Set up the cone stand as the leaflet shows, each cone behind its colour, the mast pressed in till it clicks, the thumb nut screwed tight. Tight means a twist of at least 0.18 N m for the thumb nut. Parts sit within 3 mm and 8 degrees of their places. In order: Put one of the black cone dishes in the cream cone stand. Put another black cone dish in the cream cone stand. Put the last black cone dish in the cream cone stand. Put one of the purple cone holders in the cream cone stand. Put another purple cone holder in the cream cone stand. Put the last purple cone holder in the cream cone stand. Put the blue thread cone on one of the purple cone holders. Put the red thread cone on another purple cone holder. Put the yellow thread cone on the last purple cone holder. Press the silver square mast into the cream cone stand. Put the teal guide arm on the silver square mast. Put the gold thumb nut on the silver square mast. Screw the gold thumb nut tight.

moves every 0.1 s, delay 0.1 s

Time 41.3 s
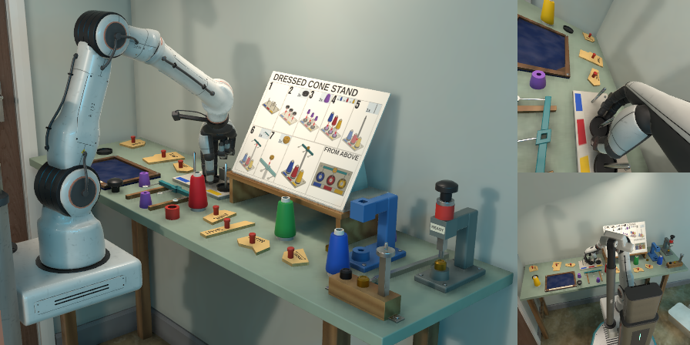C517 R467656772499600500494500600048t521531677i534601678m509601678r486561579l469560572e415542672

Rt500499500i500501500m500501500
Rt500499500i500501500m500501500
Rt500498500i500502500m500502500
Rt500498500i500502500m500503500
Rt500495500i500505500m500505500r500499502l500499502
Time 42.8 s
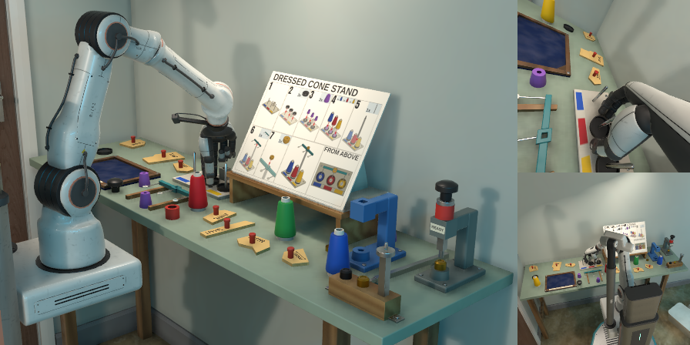C517 R467657772500600500494500600061t521525677i534607678m509608678r486557592l470556584e415542672

R500479500500500502500t500498500i499502500m500502500
R500468502500503507500t500497500i499504500m500503500
R498462506500506514500
R494461512501509521500i500502500
R488464520501510525500
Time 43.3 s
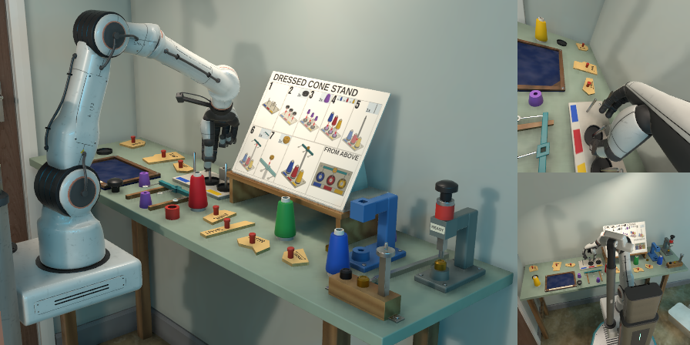C517 R466643774485599501500499600067t521523677i533611678m509610678r486557594l469555585e414542670

R476473530500507522500
R464484539500503517500
R456493544500501512500
R455498544500499508500
R454500543501498505500
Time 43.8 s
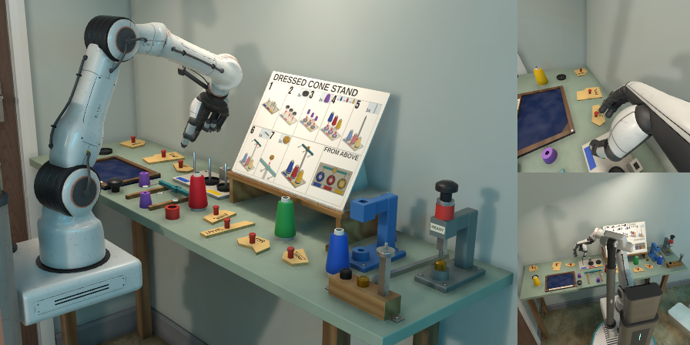C517 R445632795454589502508501600067t521522677i533611678m509611678r486557594l469555585e418546681

R453502544502497504500
R454502543502497503500
R453503544501497503500
R454503543501497503500
R454504544502497503500
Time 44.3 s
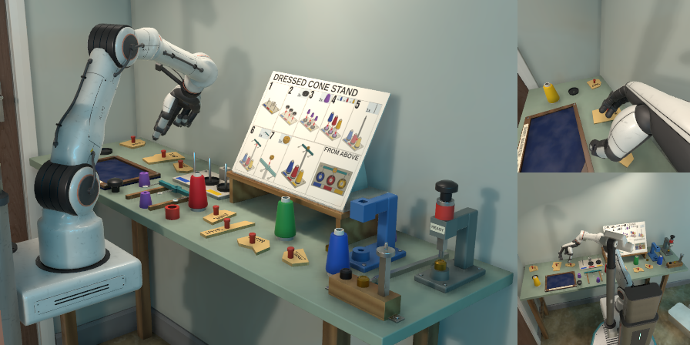C517 R422633817449586499502502600067t521522677i533611678m509611678r486557594l469555585e416551692

R454504543502498502500
R453504543502498500500
R452505544502499497500
R451506544502499494500
R450508542502500489500
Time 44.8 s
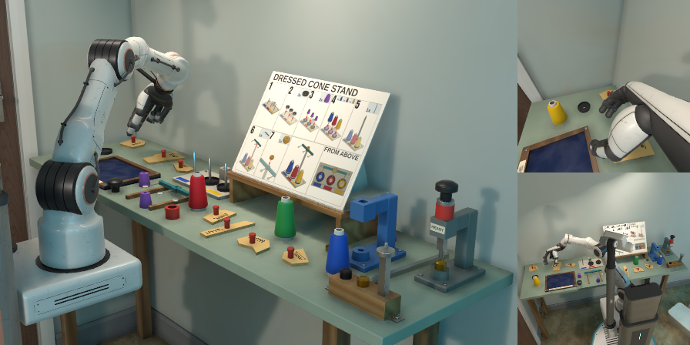C517 R398636840450586497496502600067t521522677i533611678m509611678r486557594l469555585e411562709

R451510541502502483500
R456511535502503479500
R461511529502504477500
R466514525502504477500
R470518522502503478500
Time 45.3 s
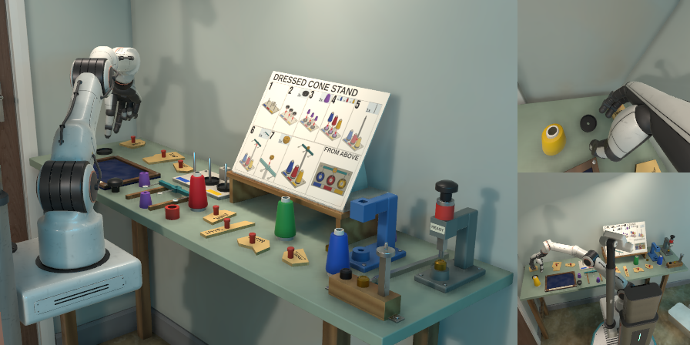C517 R375644860484599498501502600067t521522677i533611678m509611678r486557594l469555585e392579725

R478522516502502484500
R489522507502501492500
R498515502502500497500
hold
R500500499
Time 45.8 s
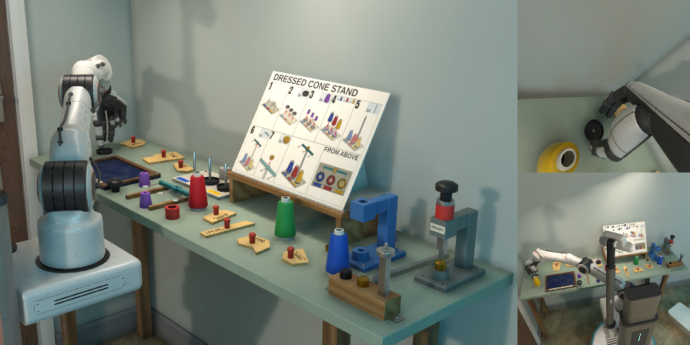C517 R370653865500600500504500600067t521522677i533611678m509611678r486557594l469555585e385588729

hold
hold
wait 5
R500501498
R500503498
R499504498
